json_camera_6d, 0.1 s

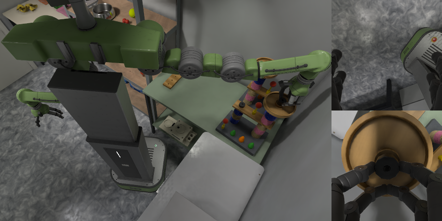R 580 -47 958, 3 54 84, 4 -84 54, 27, tips 18 -21 146, 18 23 146, -18 5 140, -18 -5 140. L -755 56 1301, 3 54 84, 91 -36 19, 126, tips 18 74 147, 18 -74 147, -18 -74 147, -18 74 147. Base. Camera 1942, -3 -54 -84
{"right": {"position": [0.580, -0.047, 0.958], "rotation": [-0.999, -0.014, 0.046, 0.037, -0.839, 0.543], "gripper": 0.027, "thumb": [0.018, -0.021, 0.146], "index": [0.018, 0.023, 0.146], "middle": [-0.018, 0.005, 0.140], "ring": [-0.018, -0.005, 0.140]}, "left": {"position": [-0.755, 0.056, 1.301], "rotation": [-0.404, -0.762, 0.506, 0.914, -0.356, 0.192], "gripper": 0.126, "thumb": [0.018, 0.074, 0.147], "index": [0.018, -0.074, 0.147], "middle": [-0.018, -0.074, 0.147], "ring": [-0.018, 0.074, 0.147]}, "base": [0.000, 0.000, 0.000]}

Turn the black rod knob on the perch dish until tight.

{"right": {"position": [0.577, -0.041, 0.953], "rotation": [-0.842, -0.439, 0.315, 0.539, -0.718, 0.440], "gripper": 0.013, "thumb": [0.019, 0.015, 0.126], "index": [0.018, -0.028, 0.113], "middle": [-0.018, -0.027, 0.118], "ring": [-0.018, 0.026, 0.118]}, "left": {"position": [-0.755, 0.056, 1.301], "rotation": [-0.403, -0.761, 0.507, 0.914, -0.356, 0.193], "gripper": 0.126, "thumb": [0.018, 0.074, 0.147], "index": [0.018, -0.074, 0.147], "middle": [-0.018, -0.074, 0.147], "ring": [-0.018, 0.074, 0.147]}, "base": [0.000, 0.000, 0.000]}
